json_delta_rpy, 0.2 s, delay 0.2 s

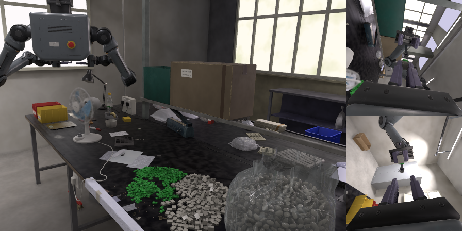R 384 -39 583, 1 100 0, -3 0 100, 34. L 323 8 582, 0 -100 0, 0 0 100, 16. Base. Camera -1868 -266 697, 94 -23 -24, -23 -97 3

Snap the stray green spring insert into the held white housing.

{"right": {"position": {"x": -0.1, "y": 0.0, "z": -10.8}}, "left": {"position": {"x": -0.1, "y": 0.0, "z": -10.7}, "grip": 0.00}}
